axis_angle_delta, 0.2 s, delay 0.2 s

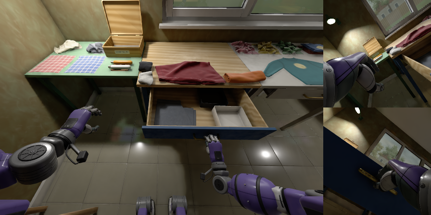R 402 -259 686, 82 0 -57, 57 0 82, 0, tips 15 45 123, 22 53 125, 4 48 122, -12 51 121. L 399 274 896, 47 0 -88, -88 0 -47, 40, tips 15 -20 124, 21 -75 125, 4 -74 125, -13 -75 121. Base. Head 0 53. Camera 165 0 1296, 61 0 -80, 0 -100 0

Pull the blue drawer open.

right position: -1.6 0.0 0.2; rotation: -0.18 0.97 -0.17 0.2; thumb: 0.4 2.8 -1.5; index: -0.3 -1.7 -0.9; middle: 0.0 -0.3 -0.1; ring: 0.0 -0.2 -0.1
left position: -0.1 0.0 0.0; rotation: -0.11 -0.99 0.08 0.1; gripper: 4.0; thumb: 0.0 0.0 0.0; index: 0.0 0.0 0.0
base: 0.0 0.0 0.0
